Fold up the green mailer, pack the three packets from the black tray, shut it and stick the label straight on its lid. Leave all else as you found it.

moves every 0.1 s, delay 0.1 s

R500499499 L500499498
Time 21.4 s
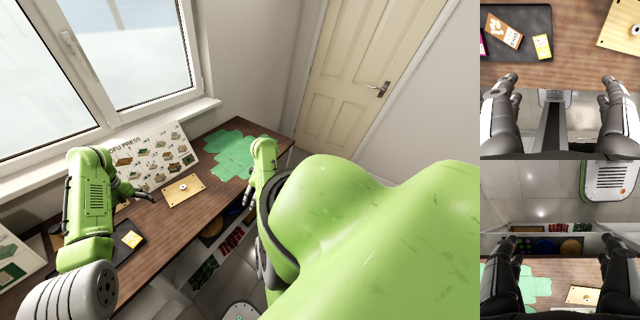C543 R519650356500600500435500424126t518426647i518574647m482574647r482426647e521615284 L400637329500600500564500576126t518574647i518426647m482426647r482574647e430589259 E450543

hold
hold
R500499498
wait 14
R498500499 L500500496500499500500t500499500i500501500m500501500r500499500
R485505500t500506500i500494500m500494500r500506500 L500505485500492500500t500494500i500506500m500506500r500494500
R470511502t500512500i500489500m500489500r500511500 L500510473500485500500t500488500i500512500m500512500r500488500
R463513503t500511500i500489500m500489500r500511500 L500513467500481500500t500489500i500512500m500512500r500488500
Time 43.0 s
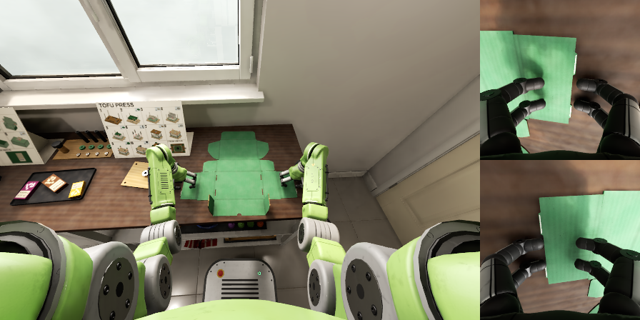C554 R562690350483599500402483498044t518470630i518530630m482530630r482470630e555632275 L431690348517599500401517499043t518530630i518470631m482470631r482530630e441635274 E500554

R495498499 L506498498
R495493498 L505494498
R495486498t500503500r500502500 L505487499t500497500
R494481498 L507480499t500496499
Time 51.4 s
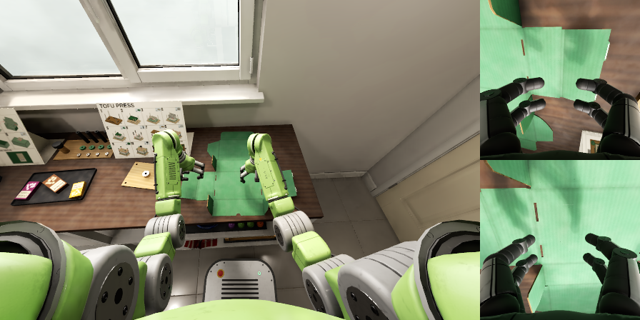C554 R515680351498600500400498498078t518454647i518548646m482548647r482452646e538629278 L440674351518598500402518499043t518529631i518470631m482470631r482530631e444632278 E500554

R498506496 L471525489
R501500498t500499500 L484519494
hold
hold
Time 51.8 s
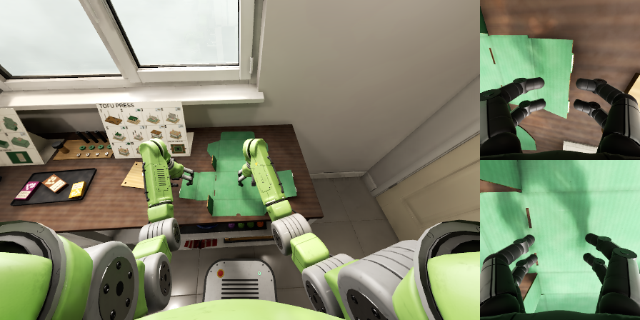C554 R513684350500600500400500498079t518453647i518548646m482548647r482452646e537631277 L429682348518598500402518499043t518529631i518470631m482470631r482530631e440634275 E500554

hold
hold
hold
L501499498
hold
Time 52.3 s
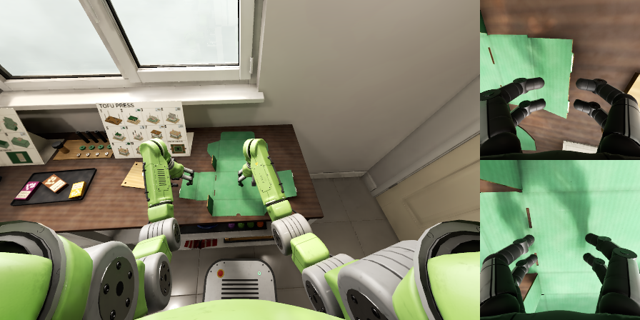C554 R513684350500600500400500498079t518453646i518548646m482548647r482452647e537631277 L430682347518598500402518499043t518529631i518470631m482470631r482530631e440634275 E500554

hold
hold
R499504500 L501507500
R498509500 L501514500
R499510499 L501518499
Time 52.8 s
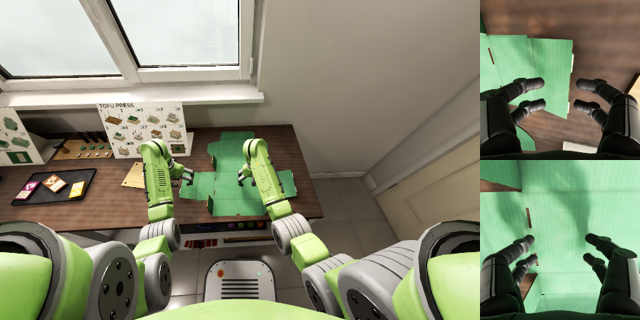C554 R513685350500600500400500498079t518453646i518548646m482548647r482452647e537631277 L430684347518598499402518499043t518529631i518470631m482470631r482530631e440635275 E500554

R500509499 L502517499
R501509499 L508510499
R501512498 L516503500
R502513499 L521501501
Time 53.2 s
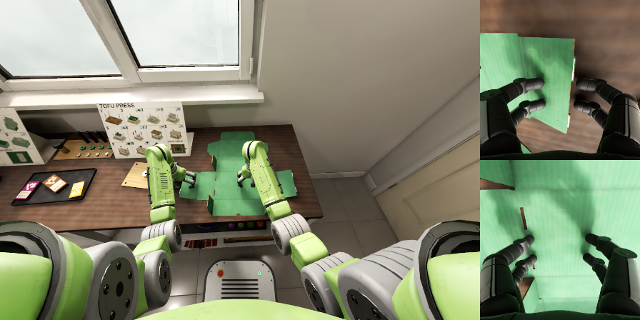C554 R512687351500600501400500498079t518453646i518547646m482547646r482451646e537632278 L431689348518598500402518499043t518529631i518470631m482470631r482530631e441636275 E500554

Rr500502501 L523499502
Ri500501501 L524496502
Rr500503501 L524493501
Rr500503502 L523483501500500500500
